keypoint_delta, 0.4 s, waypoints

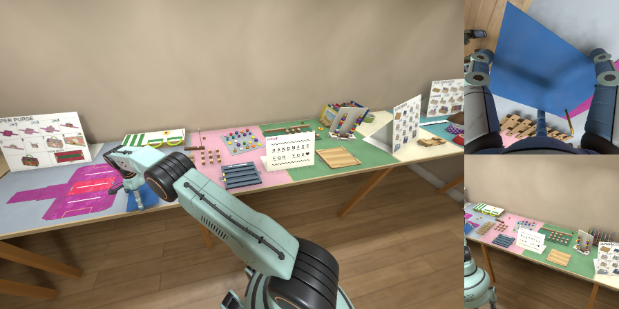R -442 661 440, -1 100 0, -35 -1 94, 142, tips 0 -86 144, 76 43 144, -76 43 144. Base. Camera 682, 0 67 74, 100 0 0

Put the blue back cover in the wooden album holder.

R500495500500500500500500500t500501500i494498502m506498502
